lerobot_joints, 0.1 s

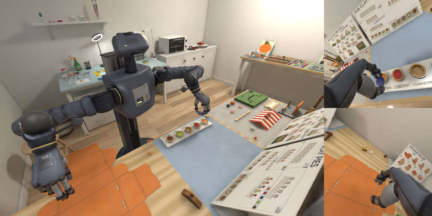R joints 105 118 -75 127 83 -85 29, 311 -519 171, 0 0 -100, 93 -37 0, 39, tips 15 20 125, 23 74 126, 6 74 126, -10 40 66, -21 39 60. L joints 82 61 -72 138 60 -90 73, 437 198 97, 0 0 -100, -100 0 0, 26, tips 15 -24 125, 25 -64 126, 6 -66 125, -10 -41 60, -22 -40 55. Torso joints 554. Base. Camera 695 -490 621, -53 63 -57, 78 63 -3
{"right_j1.pos": 105.3, "right_j2.pos": 118.1, "right_j3.pos": -75.1, "right_j4.pos": 126.8, "right_j5.pos": 82.9, "right_j6.pos": -84.9, "right_j7.pos": 28.7, "right_grip.pos": 41, "right_thumb_x.pos": 15.3, "right_thumb_y.pos": 19.6, "right_thumb_z.pos": 124.8, "right_index_x.pos": 23.3, "right_index_y.pos": 73.8, "right_index_z.pos": 126.0, "right_middle_x.pos": 6.0, "right_middle_y.pos": 74.0, "right_middle_z.pos": 125.6, "right_ring_x.pos": -10.1, "right_ring_y.pos": 40.4, "right_ring_z.pos": 66.0, "right_little_x.pos": -21.3, "right_little_y.pos": 38.7, "right_little_z.pos": 59.5, "left_j1.pos": 81.9, "left_j2.pos": 61.4, "left_j3.pos": -72.0, "left_j4.pos": 138.4, "left_j5.pos": 59.7, "left_j6.pos": -90.1, "left_j7.pos": 73.3, "left_grip.pos": 27, "left_thumb_x.pos": 14.9, "left_thumb_y.pos": -24.5, "left_thumb_z.pos": 124.5, "left_index_x.pos": 24.7, "left_index_y.pos": -64.2, "left_index_z.pos": 126.3, "left_middle_x.pos": 6.2, "left_middle_y.pos": -66.3, "left_middle_z.pos": 125.3, "left_ring_x.pos": -9.9, "left_ring_y.pos": -40.9, "left_ring_z.pos": 60.1, "left_little_x.pos": -21.7, "left_little_y.pos": -40.4, "left_little_z.pos": 54.8, "t1.pos": 553.6, "forward.pos": 0.0, "left.pos": 0.0, "turn_left.pos": 0.0}

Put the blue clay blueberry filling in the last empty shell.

{"right_j1.pos": 105.3, "right_j2.pos": 118.2, "right_j3.pos": -75.2, "right_j4.pos": 126.8, "right_j5.pos": 83.0, "right_j6.pos": -84.9, "right_j7.pos": 28.7, "right_grip.pos": 41, "right_thumb_x.pos": 15.2, "right_thumb_y.pos": 18.9, "right_thumb_z.pos": 124.9, "right_index_x.pos": 23.3, "right_index_y.pos": 73.8, "right_index_z.pos": 126.0, "right_middle_x.pos": 6.0, "right_middle_y.pos": 74.0, "right_middle_z.pos": 125.5, "right_ring_x.pos": -10.0, "right_ring_y.pos": 39.7, "right_ring_z.pos": 65.9, "right_little_x.pos": -20.7, "right_little_y.pos": 38.8, "right_little_z.pos": 58.7, "left_j1.pos": 81.7, "left_j2.pos": 50.0, "left_j3.pos": -74.0, "left_j4.pos": 138.0, "left_j5.pos": 56.3, "left_j6.pos": -96.4, "left_j7.pos": 81.3, "left_grip.pos": 11, "left_thumb_x.pos": 15.9, "left_thumb_y.pos": -30.5, "left_thumb_z.pos": 123.5, "left_index_x.pos": 23.5, "left_index_y.pos": -60.7, "left_index_z.pos": 125.1, "left_middle_x.pos": 6.2, "left_middle_y.pos": -64.4, "left_middle_z.pos": 124.1, "left_ring_x.pos": -10.0, "left_ring_y.pos": -41.0, "left_ring_z.pos": 59.8, "left_little_x.pos": -21.3, "left_little_y.pos": -40.4, "left_little_z.pos": 54.8, "t1.pos": 553.6, "forward.pos": 0.0, "left.pos": 0.0, "turn_left.pos": 0.0}
